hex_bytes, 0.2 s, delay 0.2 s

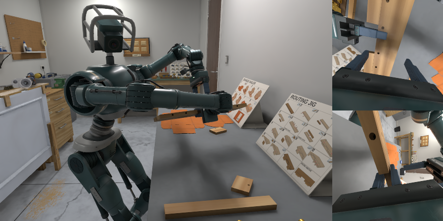R 137 269 917, -31 42 85, -16 -91 39, 16. L 166 220 978, 13 92 -36, -30 38 87, 98. Base. Camera 472, 0 27 96, 100 2 0

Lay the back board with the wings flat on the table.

7FC806805800800800FF98008008008008008001B9800800800
